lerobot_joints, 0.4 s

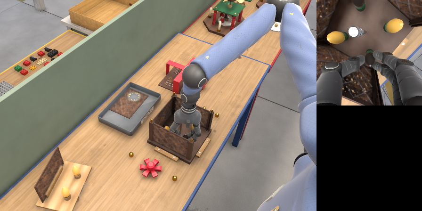R joints 118 46 -127 130 -66 5 -48, 580 -253 86, -1 0 -100, -80 -60 1, 18, tips 0 -21 176, 15 18 178, -15 19 178. Torso joints 636. Base. Camera 172 504 1161, 41 -56 -72, -79 -61 2
{"j1.pos": 118.2, "j2.pos": 46.1, "j3.pos": -126.7, "j4.pos": 130.1, "j5.pos": -66.2, "j6.pos": 5.3, "j7.pos": -47.8, "grip.pos": 12, "thumb_x.pos": 0.0, "thumb_y.pos": -21.2, "thumb_z.pos": 176.1, "index_x.pos": 15.2, "index_y.pos": 18.5, "index_z.pos": 178.4, "middle_x.pos": -15.2, "middle_y.pos": 19.3, "middle_z.pos": 177.6, "t1.pos": 635.7, "forward.pos": 0.0, "left.pos": 0.0, "turn_left.pos": 0.0}

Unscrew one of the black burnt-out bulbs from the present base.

{"j1.pos": 118.2, "j2.pos": 46.2, "j3.pos": -126.6, "j4.pos": 130.1, "j5.pos": -66.3, "j6.pos": 5.4, "j7.pos": -47.3, "grip.pos": 16, "thumb_x.pos": 0.0, "thumb_y.pos": -25.4, "thumb_z.pos": 176.3, "index_x.pos": 15.2, "index_y.pos": 22.4, "index_z.pos": 178.6, "middle_x.pos": -15.2, "middle_y.pos": 23.3, "middle_z.pos": 177.7, "t1.pos": 635.8, "forward.pos": 0.0, "left.pos": 0.0, "turn_left.pos": 0.0}
